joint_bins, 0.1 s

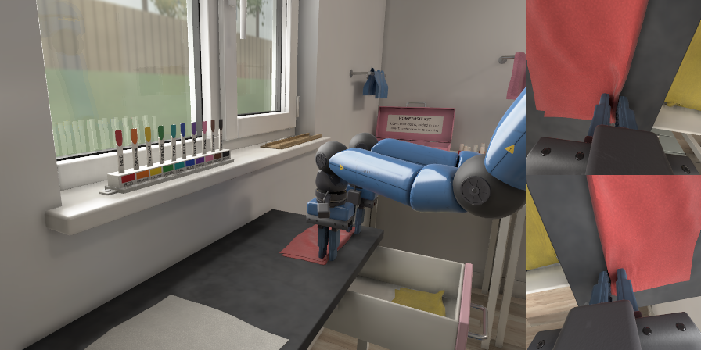R joints -6 11 89 0 -97 -84, 514 -171 796, 6 0 -100, 100 0 6, 13. L joints -25 21 74 0 -95 -65, 521 11 794, 1 0 -100, -100 1 -1, 14. Torso joints 686. Base. Camera 260 771 1163, 48 -84 -23, -87 -50 0

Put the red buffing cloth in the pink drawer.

128 129 127 128 128 128 25 128 128 127 128 129 128 30 128 128 128 128
